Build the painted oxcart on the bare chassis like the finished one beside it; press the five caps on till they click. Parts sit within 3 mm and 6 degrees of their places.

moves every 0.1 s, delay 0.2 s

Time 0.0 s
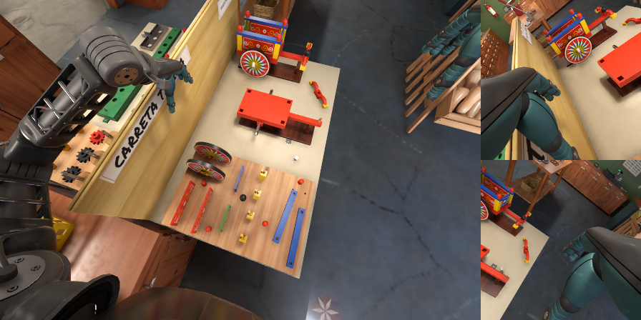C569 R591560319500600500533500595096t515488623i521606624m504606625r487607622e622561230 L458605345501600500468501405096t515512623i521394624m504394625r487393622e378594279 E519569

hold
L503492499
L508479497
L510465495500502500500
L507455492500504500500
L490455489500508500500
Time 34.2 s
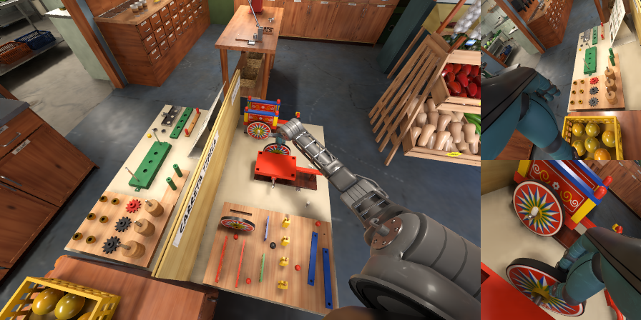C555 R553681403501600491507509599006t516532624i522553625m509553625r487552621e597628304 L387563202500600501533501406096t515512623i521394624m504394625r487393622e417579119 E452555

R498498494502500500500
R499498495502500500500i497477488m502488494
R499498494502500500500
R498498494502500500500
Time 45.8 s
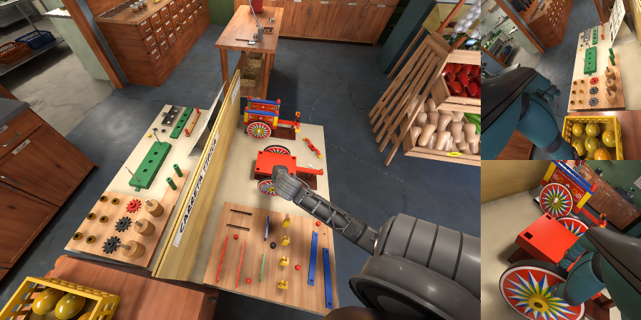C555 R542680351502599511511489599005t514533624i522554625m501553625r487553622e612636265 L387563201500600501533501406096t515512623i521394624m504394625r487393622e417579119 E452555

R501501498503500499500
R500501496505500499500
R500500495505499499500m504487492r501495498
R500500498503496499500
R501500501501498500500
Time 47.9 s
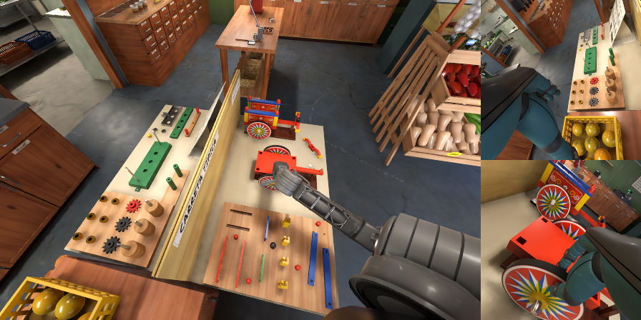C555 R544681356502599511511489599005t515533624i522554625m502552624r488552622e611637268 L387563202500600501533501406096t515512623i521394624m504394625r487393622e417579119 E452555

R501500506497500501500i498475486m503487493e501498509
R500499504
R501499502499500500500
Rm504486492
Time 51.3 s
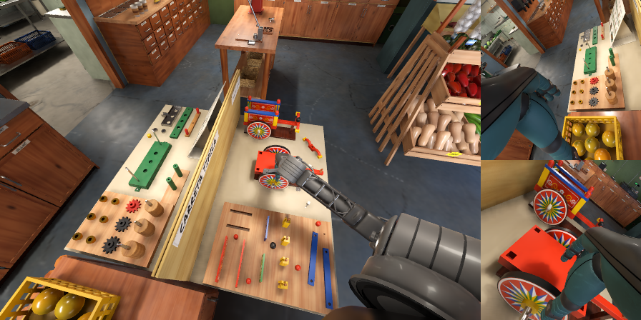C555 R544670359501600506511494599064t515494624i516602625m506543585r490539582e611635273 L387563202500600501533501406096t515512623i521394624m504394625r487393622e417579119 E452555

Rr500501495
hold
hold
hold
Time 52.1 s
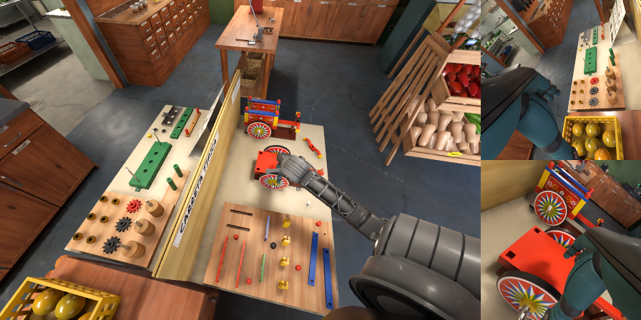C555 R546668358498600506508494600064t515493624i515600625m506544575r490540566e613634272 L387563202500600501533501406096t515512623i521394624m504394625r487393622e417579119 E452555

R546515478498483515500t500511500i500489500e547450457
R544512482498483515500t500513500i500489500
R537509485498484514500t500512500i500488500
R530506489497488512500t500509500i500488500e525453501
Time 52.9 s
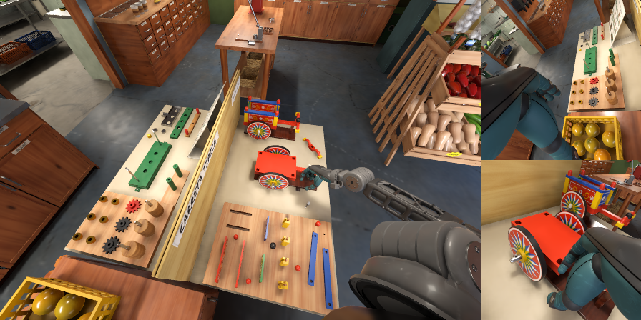C555 R576676343462592489467497594017t515524625i515569626m506543574r490540566e641601250 L387563202500600501533501406096t515512623i521394624m504394625r487393622e417579119 E452555

R526523490493483514500t501508498i501490498m500500498r500501498e475544499
R519534492491481514500t500501500i499500500m500500499r500501500e474544518
R512543495490481513500m500500501
R508545498491483511500i499504501m500500501r500500501
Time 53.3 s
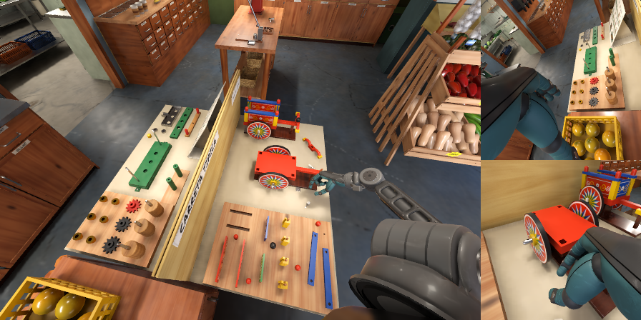C555 R586683339451583473449498586008t515530624i516562625m506543573r490540565e635612248 L387563202500600501533501406096t515512623i521394624m504394625r487393622e417579119 E452555

R508543499492485509500
R507540501492487506500
R506529509493490504500
R506518514495494502500
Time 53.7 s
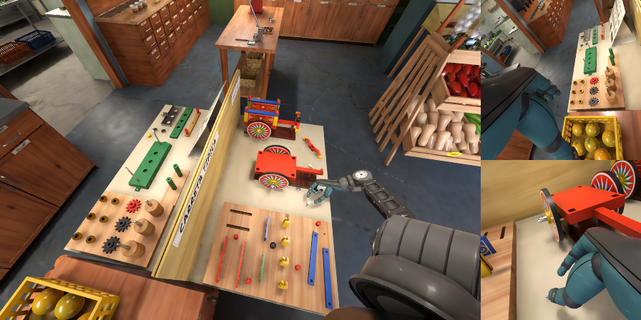C555 R589701337448569450429498571012t515527625i515566626m506544574r490541566e625625267 L387563202500600501533501406096t515512623i521394624m504394625r487393622e417578119 E452555

R504508510498497500500
R502503503
R501502499
hold
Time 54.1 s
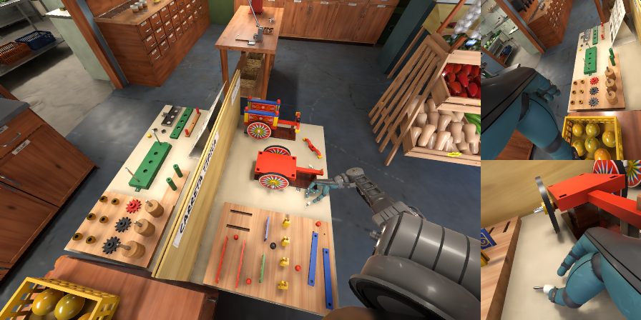C555 R591707341450564442424500565012t515527625i515566626m506544574r490541566e615628286 L387563202500600501533501406096t515512623i521394624m504394625r487393622e417578119 E452555

hold
R500502498
R499503497500499500500
R498504496
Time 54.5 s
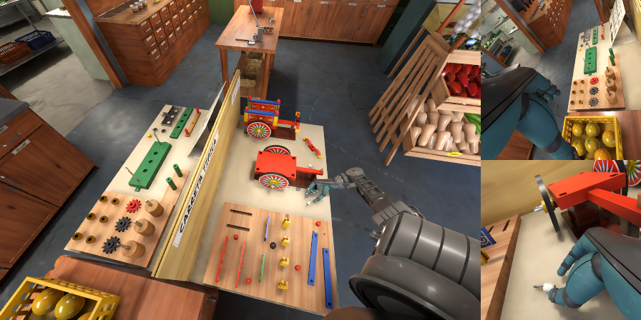C555 R591708341451565442424500565012t515527625i515566626m506544574r490541566e615628286 L387563202500600501533501406096t515512623i521394624m504394625r487393622e417578119 E452555

R497504496
R497504496
R497503496
R497502496
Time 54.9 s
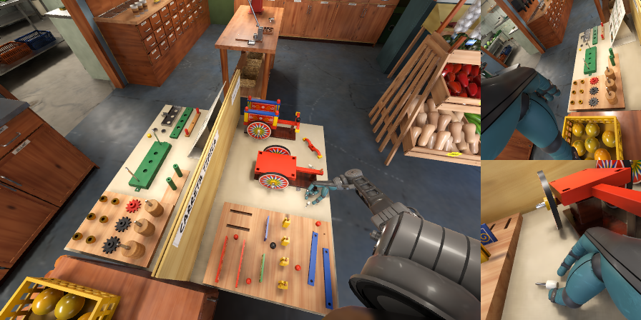C555 R590710339451565441423500564012t515527625i515566626m506544574r490541566e614628285 L387563202500600501533501406096t515512623i521394624m504394625r487393622e417578119 E452555

R497503496
R497504497
R498504498
R500500500
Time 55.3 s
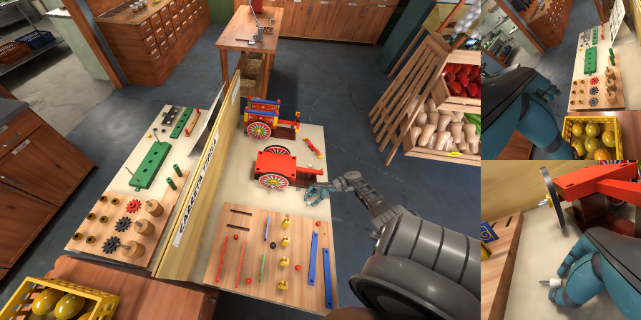C555 R589711338451565441423500564012t515527625i515566626m506544574r490541566e615629284 L387563202500600501533501406096t515512623i521394624m504394625r487393622e417578119 E452555

R500500499i500501500
hold
hold
Rt499500500
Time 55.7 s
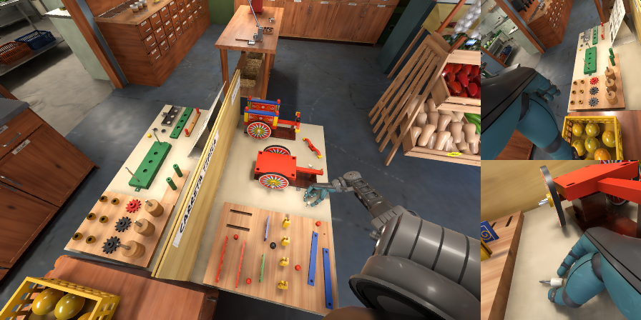C555 R589711338451565441423500564012t516527625i515566625m506544574r490541566e614629284 L387563202500600501533501406096t515512623i521394624m504394625r487393622e417578119 E452555

hold
Rt499502500i500499500
R499500499t499506500i500495500
hold
Rt499506500i500494500
Rt499505500i500494500
Rt499505500
Rt500505498i501495498m500500499r500500499
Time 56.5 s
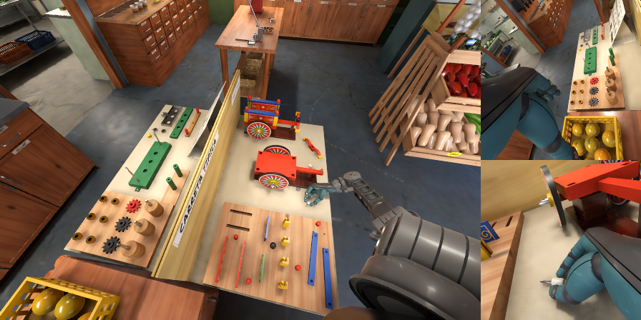C555 R589711337451565441423500564005t516533625i515561626m506543574r490541566e615629283 L387563202500600501533501406096t515512623i521394624m504394625r487393622e417578119 E452555

Rt500508497i501492497m500500497r500500497
Rt500507497i501494497
Rt500510498i501492498m500500497r500500497
Rt500510498m500500497r500500497
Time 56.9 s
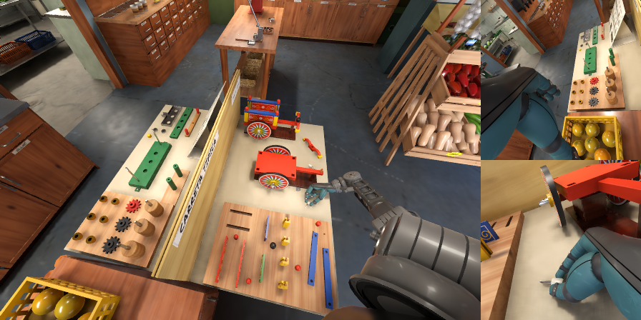C555 R589711337451565441423500564002t516534625i516558625m506544572r490541564e615629283 L387563202500600501533501406096t515512623i521394624m504394625r487393622e417578119 E452555

Rm500500497
Ri501491497m500500497r500500497
Rt500509497m500500497r500500497
R500492499502498498500
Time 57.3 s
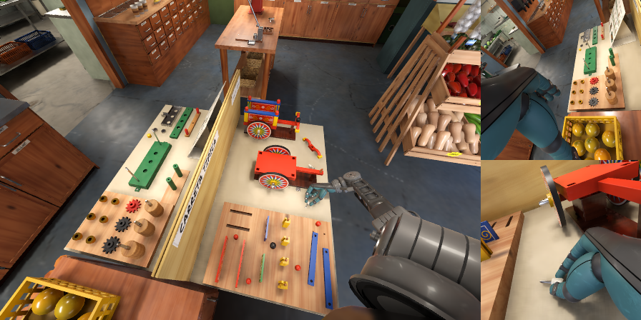C555 R589711337451565441423500564001t516535625i516559626m506544569r490541561e615629283 L387563202500600501533501406096t515512623i521394624m504394625r487393622e417578119 E452555

R500479496505494496500m500500497r500501498
R501473489510490492500
R501474482516486490500
R501477476519483489500t501510497m500501498r500501499
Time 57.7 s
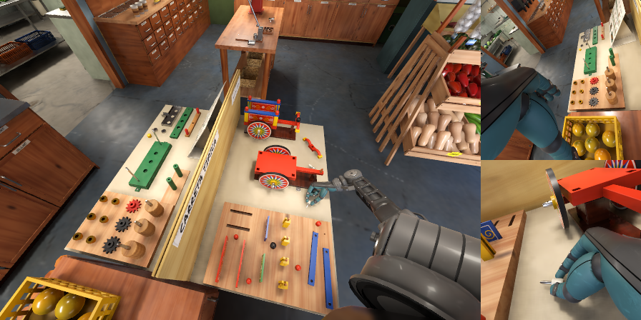C555 R589705336458570442419500559001t515535625i516558626m507544566r490541558e622625275 L387563202500600501533501406096t515512623i521394624m504394625r487393622e417578119 E452555

R501480476520483490500t502512497i502490497
R501482478521483492500t501511497i501491497
R501483478522483493500t501510497i501492497e509488461
R501484478522482494500t501509497e496501454
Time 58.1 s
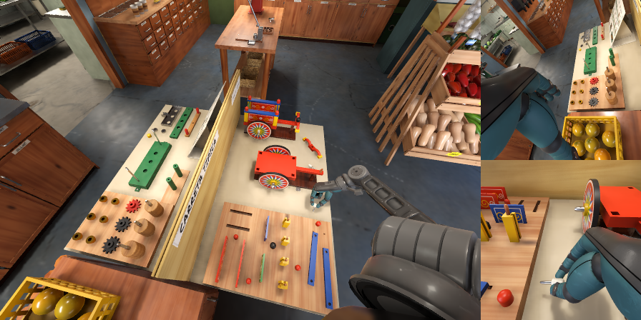C555 R591698328481587456409501541002t515535625i516558626m507545564r490542557e631618263 L387563202500600501533501406096t515512623i521394624m504394625r487393622e417578119 E452555

R501486477522482495500e484512449
R502487477522483497500t501510497i501490497e477513448
R503488476522483499500t501509497i501491497e477507450
R504490475522483500500i501491498e482497453
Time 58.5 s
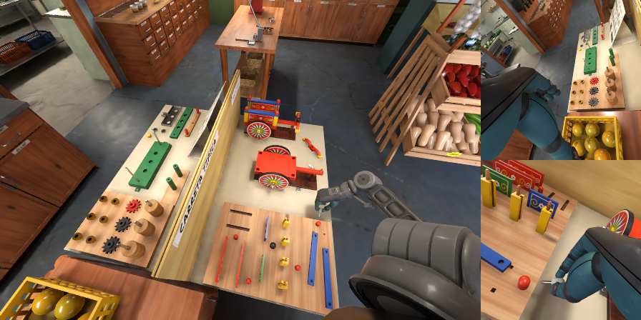C555 R592691319499599489401500512002t515535625i516559625m507545564r490543557e628619237 L387563202500600501533501406096t515512623i521394624m504394625r487393622e417578119 E452555

R505493475523483501500
R506496474523483503500t502510497i502490497
R505500473522482504500t500504499e497474466
R506507473522482506500t500506498i501494497r500501499e506468476
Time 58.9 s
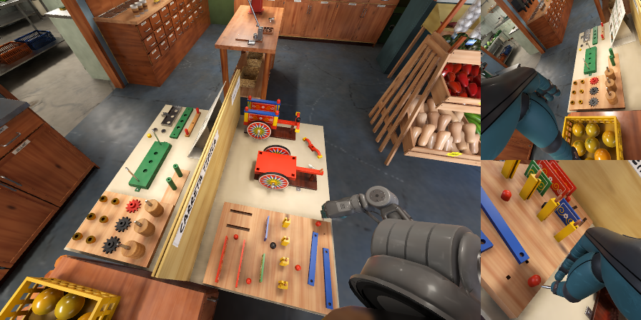C555 R594686309497597523401500486000t516541623i517553624m507545563r490543557e620615217 L387563202500600501533501406096t515512623i521394624m504394625r487393622e417578119 E452555

R506509480517487505500t499500502i500500502m500499511r500498509e504478486
R502506490508494503500
Rt499501501i500498501
R500500501t500503499i501495498
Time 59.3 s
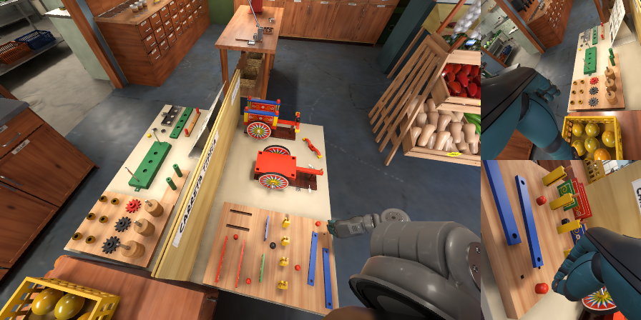C555 R596689300483587546406500466000t516540624i517554626m507544569r490541561e621606210 L387563201500600501533501406096t515512623i521394624m504394625r487393622e417578119 E452555

Rt501511496i502488496m500500498r500500499
R500500500500500500500t501512495i502487495m500500497r500500497
Rt500505498i500494498m500500497
Rt500504499i500495499m500500497r500500497
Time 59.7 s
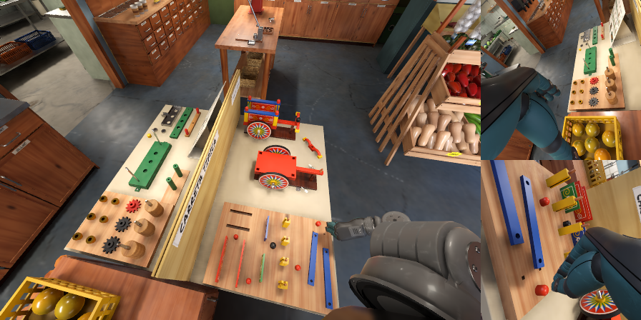C555 R595689300482587546406500465000t515541624i517552626m507544574r490540565e621606210 L387563202500600501533501406096t515512623i521394624m504394625r487393622e417578119 E452555

Ri501496499m500500497r500500497
Rm500500497r500501498
hold
R498499501t501504498i501497499
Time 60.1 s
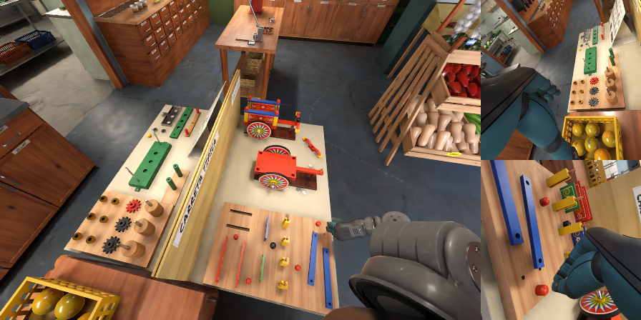C555 R595689300482587547406500465000t515540625i517551626m507544569r490541561e621606210 L387563202500600501533501406096t515512623i521394624m504394625r487393622e417578119 E452555

R493494506502500501500t500499499i499502500m500500502r500500501
R486494514503499501500t500491499i498512501m500500504r500499504e503503506
R475506525505498502500t500487500i497520502m499500506r500499505
R468517536508498503500i498516500
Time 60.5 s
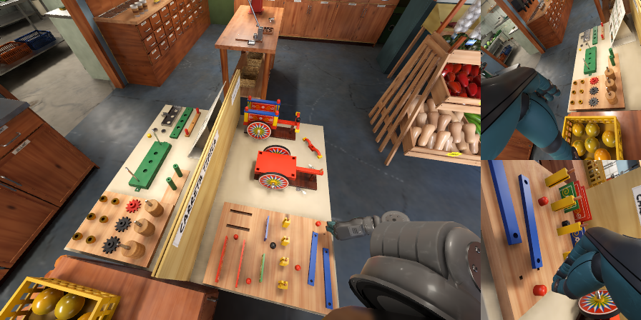C555 R594688301482586548406500465000t515539624i517551625m507544568r490541561e621607210 L387563202500600501533501406096t515512623i521394624m504394625r487393622e417578119 E452555

R468519544510497504500r500500502e498532533
R476514550510497504500t500498500m500500501e501529539
R490510556510497504500e499528543
R501509556510497504500e496526544
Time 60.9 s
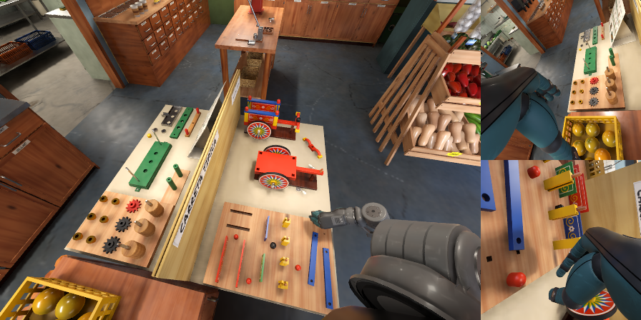C555 R582693316476580556408499462012t515527624i515565627m506544574r490540566e621617220 L387563202500600501533501406096t515512623i521394624m504394625r487393622e417578119 E452555

R515511552510497504500e492523542
R523515544508498504500e489521538
R518520527505499502500
R509521512503500501500
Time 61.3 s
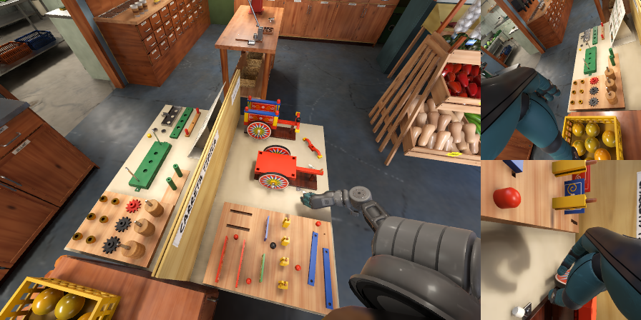C555 R583697342468568566410500457014t515526624i515567626m506544575r490540566e618631244 L387563202500600501533501406096t515512623i521394624m504394625r487393622e417578119 E452555

R504513503t500501500
hold
R501500500
hold
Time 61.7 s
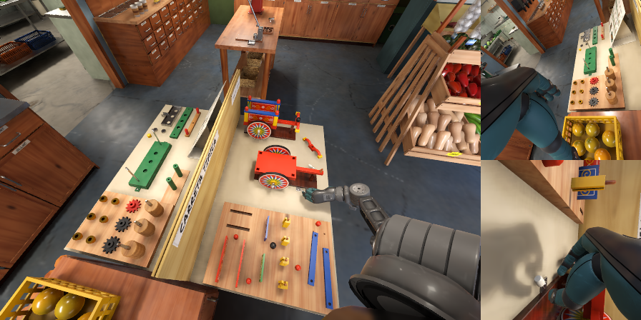C555 R586704348466564569410499456014t515527624i515567626m506544575r490540566e616633248 L387563202500600501533501406096t515512623i521394624m504394625r487393622e417578119 E452555

hold
hold
R500501501500496500500
R501504502500491500500
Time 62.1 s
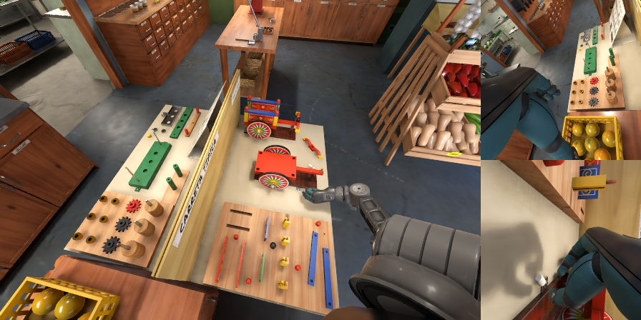C555 R587704348466564569410500456013t515527624i515567626m506544575r490540566e616633248 L387563202500600501533501406096t515512623i521394624m504394625r487393622e417578119 E452555

R501505503500489500500
R501505502500488500500
R501505502500491500500
R500505502
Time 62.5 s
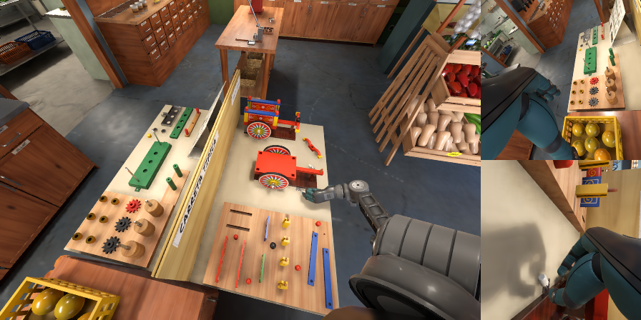C555 R587705348458564564416500445013t515527624i515567626m506544575r490540566e617633254 L387563202500600501533501406096t515512623i521394624m504394625r487393622e417578119 E452555

R499506501500499499500
R499506500e494505502
R499505501500500500500e491506502
R499505502e482512501
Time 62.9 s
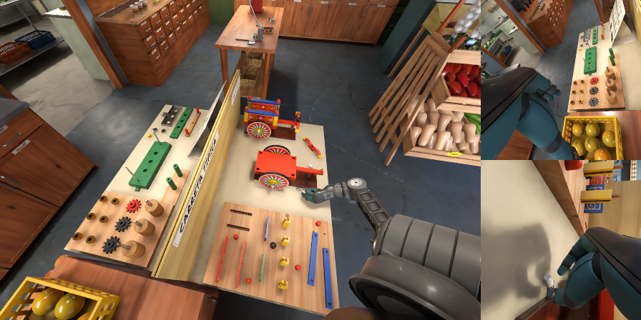C555 R587708349454564561420500440013t515527624i515567626m506544575r490540566e617633259 L387563202500600501533501406096t515512623i521394624m504394625r487393622e417578119 E452555

R500505502e471519501
R498506500e473517500
R498504498
hold
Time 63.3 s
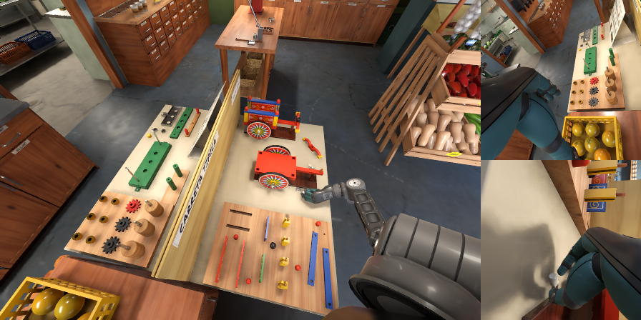C555 R586710350454564561420500440013t515527624i515567626m506544575r490540566e609639259 L387563202500600501533501405096t515512623i521394624m504394625r487393622e417578119 E452555

R501500500
hold
hold
hold
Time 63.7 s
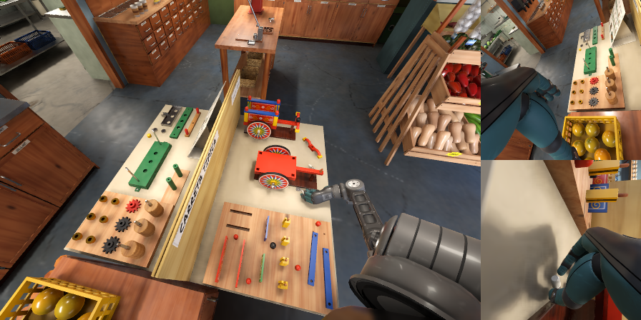C555 R586711349454564561420500440013t515527624i515567626m506544575r490540566e606640259 L387563202500600501533501406096t515512623i521394624m504394625r487393622e417578119 E452555

Rt500504500i500495500
hold
Rt500504500
Rt500504500i501495500
Rt500504500i501495500
Rt500504500
